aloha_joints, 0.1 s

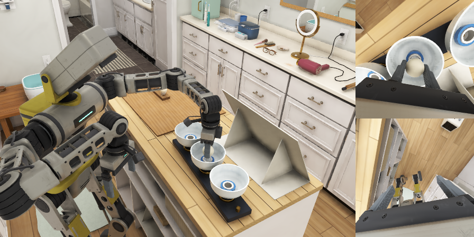R joints 110 46 -86 116 -69 100 -108, 360 -161 211, 0 0 -100, 0 -100 0, 110. L joints 95 33 -88 77 -87 95 53, 529 180 125, 1 0 -100, -14 99 0, 43. Torso joints 430. Base. Camera 789 -708 881, -34 76 -55, 92 40 0
[1.657, 0.576, -1.540, 1.352, -1.521, 1.658, 0.921, 0.39, 1.923, 0.809, -1.499, 2.027, -1.205, 1.750, -1.881, 1.00, 0.430, 0.000, 0.000, 0.000]

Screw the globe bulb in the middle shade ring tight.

[1.645, 0.581, -1.528, 1.355, -1.529, 1.660, 0.432, 0.29, 1.923, 0.808, -1.499, 2.025, -1.204, 1.750, -1.881, 1.00, 0.430, 0.000, 0.000, 0.000]
